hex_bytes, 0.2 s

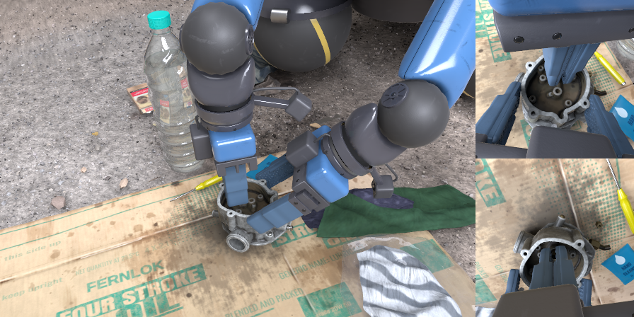R -39 422 462, 0 100 0, -20 0 98, 5. L -1 432 456, -76 64 13, 16 0 99, 76. Camera 491, -5 62 79, 100 9 0

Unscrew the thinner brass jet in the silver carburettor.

7FB8098008028012B1FF57FF8007FF8008008004BC
